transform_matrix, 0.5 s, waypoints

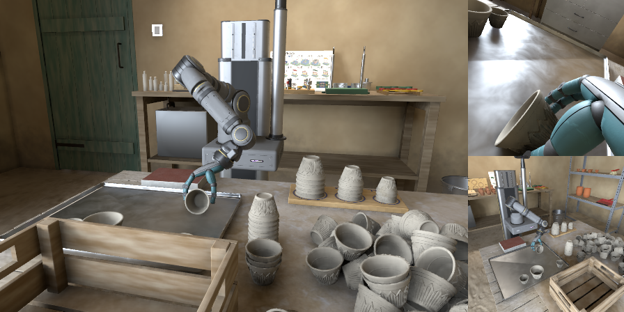R 498 0 35, 41 -2 -91, 0 -100 2, 65, tips 12 0 104, 18 78 105, 3 78 105. Base. Camera 1308 284 379, -94 -21 -25, -22 97 0
matrix: 0.911 -0.001 0.412 0.498 0.006 -1.000 -0.015 0.000 0.412 0.016 -0.911 0.035; gripper: 0.065; thumb: 0.012 0.000 0.104; index: 0.018 0.078 0.105; middle: 0.003 0.078 0.105
base: 0.000 0.000 0.000

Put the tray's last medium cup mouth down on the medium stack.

matrix: 0.645 0.000 0.764 0.496 0.000 -1.000 0.000 0.002 0.764 0.000 -0.645 0.033
